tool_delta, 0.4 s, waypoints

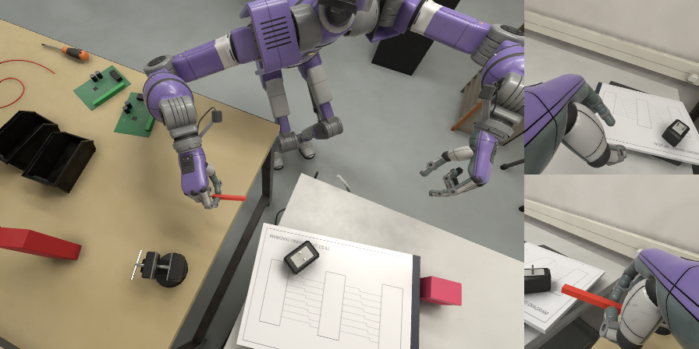R -113 688 227, 39 87 -31, -9 -30 -95, 2, tips 18 34 106, 18 57 108, 6 45 63, -10 43 56. L 359 604 238, -69 71 -13, -18 0 98, 18, tips 15 -24 124, 15 -70 126, 6 -44 74, -10 -40 66. Camera 824, -1 92 39, 100 1 0

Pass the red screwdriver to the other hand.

R594505535492502489498t500502499i501496498m500500501r500500500 L503497504501500502501t500499499i500500500m500500500r500500499
